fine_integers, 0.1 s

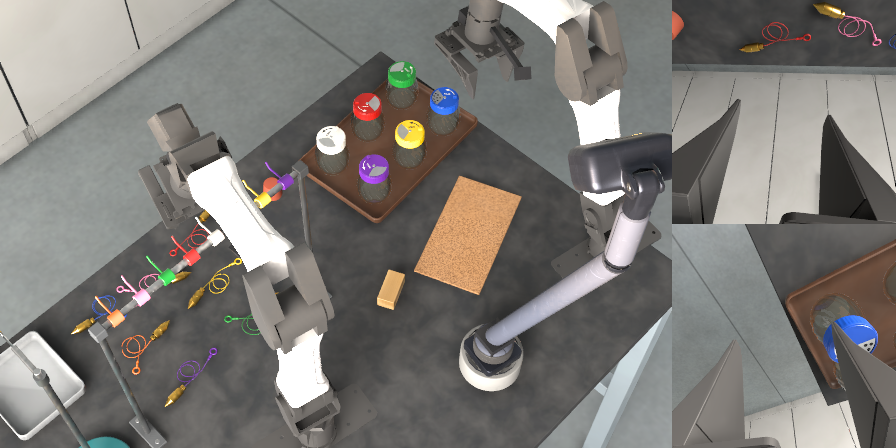R 397 -291 922, 0 7 -100, -1 100 7, 75. L 405 296 986, 49 1 -87, 3 100 3, 68. Camera -522 564 2368, 48 -27 -84, -54 -84 -4
39658,-29065,92159,-202,31355,1093,7500,40537,29559,98633,503,26275,307,6829

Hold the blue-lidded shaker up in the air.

40025,-29010,92318,2116,31236,2278,7500,43296,27688,100228,-354,26147,621,3069
